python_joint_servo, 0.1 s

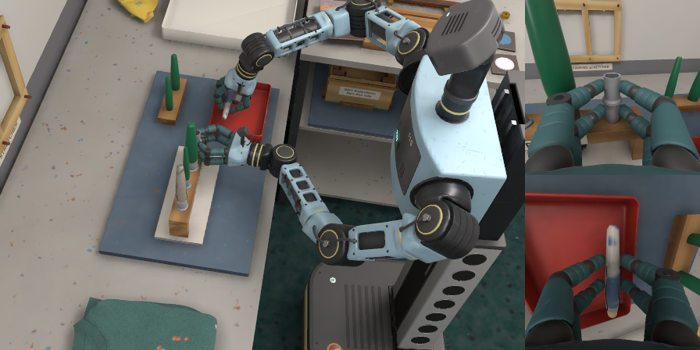R joints 39 63 -50 102 58 -72 39, 517 -342 72, 31 -1 -95, 95 -10 31, 16, tips 19 -15 131, 19 16 131, -19 18 131, -19 -18 131. L joints 35 -10 -73 61 115 55 9, 581 -150 135, 98 -20 1, -20 -98 -2, 12, tips 18 13 130, 19 -15 131, -19 -14 131, -19 14 131. Torso joints 680. Base. Camera 468 910 1469, -3 -59 -81, -100 -4 7
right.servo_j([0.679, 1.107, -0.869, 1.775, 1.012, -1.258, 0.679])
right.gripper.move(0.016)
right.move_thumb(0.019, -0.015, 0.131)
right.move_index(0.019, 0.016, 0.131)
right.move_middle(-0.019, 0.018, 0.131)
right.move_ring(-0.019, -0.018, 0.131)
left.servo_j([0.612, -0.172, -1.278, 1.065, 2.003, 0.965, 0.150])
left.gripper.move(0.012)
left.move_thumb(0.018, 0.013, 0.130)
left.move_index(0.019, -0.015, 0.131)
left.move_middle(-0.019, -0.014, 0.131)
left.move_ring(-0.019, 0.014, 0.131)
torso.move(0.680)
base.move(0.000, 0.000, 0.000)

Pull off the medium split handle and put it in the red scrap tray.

right.servo_j([0.615, 1.245, -0.763, 1.895, 1.109, -1.109, 0.834])
right.gripper.move(0.045)
right.move_thumb(0.019, -0.032, 0.131)
right.move_index(0.019, 0.032, 0.131)
right.move_middle(-0.019, 0.032, 0.131)
right.move_ring(-0.019, -0.032, 0.131)
left.servo_j([0.612, -0.172, -1.277, 1.066, 2.004, 0.965, 0.148])
left.gripper.move(0.000)
left.move_thumb(0.018, -0.019, 0.110)
left.move_index(0.019, 0.032, 0.088)
left.move_middle(-0.019, 0.032, 0.090)
left.move_ring(-0.019, -0.032, 0.091)
